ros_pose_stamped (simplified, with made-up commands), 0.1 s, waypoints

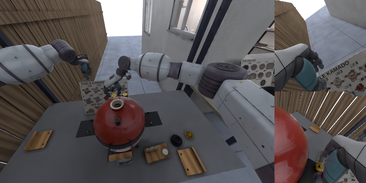R 631 284 273, 0 0 -100, -36 93 0, 26, tips 21 26 153, 22 90 155, 9 55 93. L 721 521 352, 0 0 -100, -93 -37 0, 34, tips 22 -31 153, 34 -85 154, 9 -85 154. Base. Head 12 41. Camera 187 17 732, 74 15 -66, 20 -98 0
right_pose: {position: {x: 0.6306, y: 0.2837, z: 0.2731}, orientation: {x: -0.185, y: 0.983, z: 0.002, w: 0.002}}
right_gripper: {position: 0.0264}
right_thumb: {thumb_x: 0.0210, thumb_y: 0.0256, thumb_z: 0.1529}
right_index: {index_x: 0.0221, index_y: 0.0902, index_z: 0.1547}
right_middle: {middle_x: 0.0089, middle_y: 0.0546, middle_z: 0.0927}
left_pose: {position: {x: 0.7211, y: 0.5208, z: 0.3516}, orientation: {x: 0.829, y: -0.560, z: -0.001, w: 0.000}}
left_gripper: {position: 0.0335}
left_thumb: {thumb_x: 0.0215, thumb_y: -0.0311, thumb_z: 0.1529}
left_index: {index_x: 0.0336, index_y: -0.0851, index_z: 0.1545}
left_middle: {middle_x: 0.0087, middle_y: -0.0849, middle_z: 0.1541}
base: {forward: 0.0000, left: 0.0000, turn_left: 0.000}
head: {pan: 0.201, tilt: 0.721}

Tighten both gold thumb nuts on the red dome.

right_pose: {position: {x: 0.6337, y: 0.2756, z: 0.2914}, orientation: {x: -0.185, y: 0.983, z: 0.002, w: 0.002}}
right_thumb: {thumb_x: 0.0208, thumb_y: 0.0246, thumb_z: 0.1537}
right_index: {index_x: 0.0225, index_y: 0.0898, index_z: 0.1547}
right_middle: {middle_x: 0.0089, middle_y: 0.0542, middle_z: 0.0922}
left_pose: {position: {x: 0.7209, y: 0.5207, z: 0.3519}, orientation: {x: 0.824, y: -0.566, z: -0.003, w: 0.000}}
left_gripper: {position: 0.0332}
left_thumb: {thumb_x: 0.0216, thumb_y: -0.0310, thumb_z: 0.1529}
left_index: {index_x: 0.0335, index_y: -0.0851, index_z: 0.1544}
left_middle: {middle_x: 0.0088, middle_y: -0.0848, middle_z: 0.1542}
base: {forward: -0.0002, left: -0.0002, turn_left: 0.000}
head: {pan: 0.199, tilt: 0.721}
